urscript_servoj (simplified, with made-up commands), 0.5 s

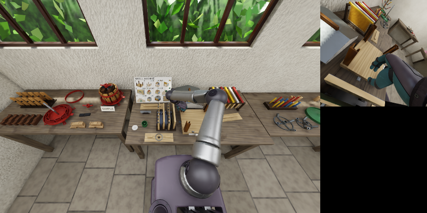R joints 22 79 52 77 87 -85 -37, 606 -41 960, 0 0 -100, 0 -100 0, 26, tips 15 26 124, 24 67 125, 6 67 125, -10 41 66, -22 39 59. Torso joints 881. Base. Head 0 52. Camera 19 152 1760, 61 0 -79, 0 -100 0
servoj([0.3857, 1.3847, 0.9022, 1.3397, 1.5108, -1.4811, -0.6386])
rq_move(187)
set_thumb([0.015, 0.026, 0.124])
set_index([0.024, 0.067, 0.125])
set_middle([0.006, 0.067, 0.125])
set_ring([-0.010, 0.041, 0.066])
set_little([-0.022, 0.039, 0.059])
set_torso([0.881])
set_base([0.000, 0.000, 0.0000])
set_head([-0.0005, 0.9077])

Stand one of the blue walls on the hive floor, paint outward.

servoj([0.3953, 1.3825, 0.9016, 1.3445, 1.5093, -1.4755, -0.6420])
rq_move(188)
set_thumb([0.015, 0.027, 0.124])
set_little([-0.021, 0.039, 0.059])
set_base([0.004, 0.061, -0.0003])
